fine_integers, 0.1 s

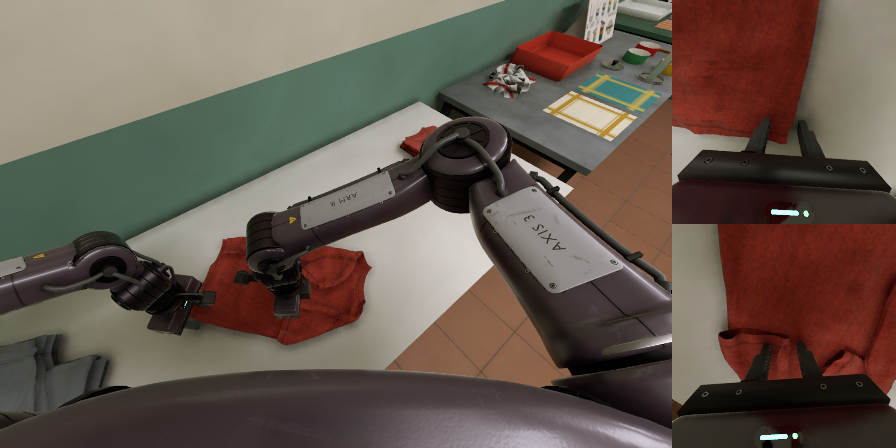R 327 102 19, 0 0 -100, 100 3 0, 37. L 302 331 14, 4 0 -100, -99 12 -4, 38. Base. Head 0 54. Camera 127 3 637, 58 0 -81, 0 -100 0
32742,10242,1869,-21912,-22477,34,3669,30193,33132,1434,-20673,23307,-459,3849,0,0,0,0,9491

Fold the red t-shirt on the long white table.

32726,10232,1606,-21910,-22478,28,3669,30215,33122,1313,-20664,23313,-478,3850,8,-5,2,3,9473
